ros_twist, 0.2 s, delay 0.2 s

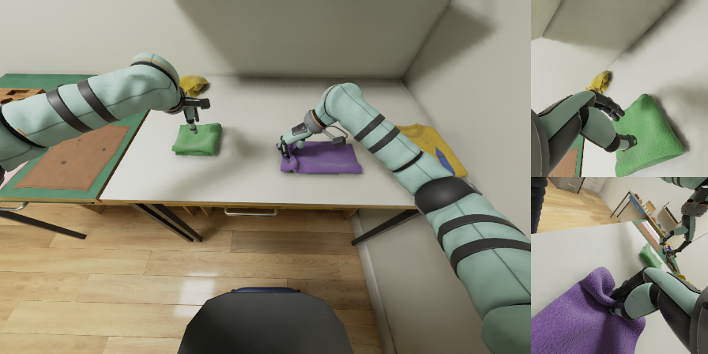R 573 -75 797, 0 1 -100, -1 100 1, 3, tips 9 30 105, 18 44 106, 3 47 105. L 627 208 872, 0 0 -100, -98 -20 0, 37, tips 13 -15 105, 18 -64 106, 4 -64 105. Base. Head 0 41. Camera 218 1 1226, 54 0 -84, 0 -100 0

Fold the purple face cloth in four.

right_twist: {linear: {x: 0.002, y: -0.011, z: 0.046}, angular: {x: 0.00, y: 0.00, z: 0.00}}
right_gripper: {position: 0.000}
right_thumb: {thumb_x: 0.000, thumb_y: 0.000, thumb_z: 0.000}
right_index: {index_x: 0.000, index_y: 0.000, index_z: 0.000}
right_middle: {middle_x: 0.000, middle_y: 0.000, middle_z: 0.000}
left_twist: {linear: {x: 0.001, y: -0.002, z: 0.000}, angular: {x: 0.00, y: 0.00, z: 0.00}}
left_gripper: {position: 0.037}
left_thumb: {thumb_x: 0.000, thumb_y: 0.000, thumb_z: 0.000}
left_index: {index_x: 0.000, index_y: 0.000, index_z: 0.000}
left_middle: {middle_x: 0.000, middle_y: 0.000, middle_z: 0.000}
cmd_vel: {linear: {x: 0.000, y: 0.000}, angular: {z: 0.00}}
head: {pan: 0.00, tilt: 0.00}
